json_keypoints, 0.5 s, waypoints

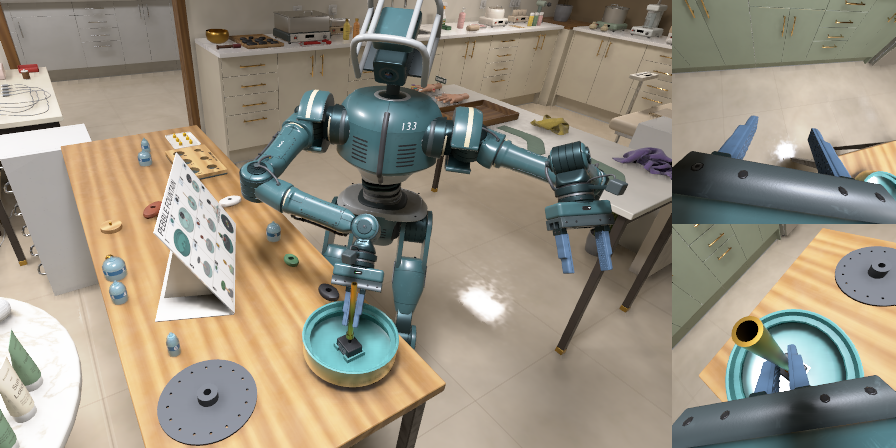R 567 12 111, 67 1 -74, 1 -100 0, 12. L 511 444 320, 61 26 -74, 39 -92 0, 70. Base. Camera 1263 104 820, -82 -16 -55, -22 97 5
{"right": {"points": [486.5, 11.0, 200.2, 567.1, 28.2, 111.5, 567.5, -3.9, 111.4]}, "left": {"points": [437.3, 411.8, 409.7, 528.7, 402.1, 320.3, 493.4, 485.0, 320.7]}, "base": [0.0, 0.0, 0.000]}

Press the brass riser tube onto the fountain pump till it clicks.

{"right": {"points": [486.5, 11.1, 187.8, 567.2, 22.2, 99.1, 567.4, 2.2, 99.0]}, "left": {"points": [437.2, 411.6, 409.7, 528.6, 401.8, 320.3, 493.4, 484.7, 320.7]}, "base": [-0.1, -0.1, 0.000]}
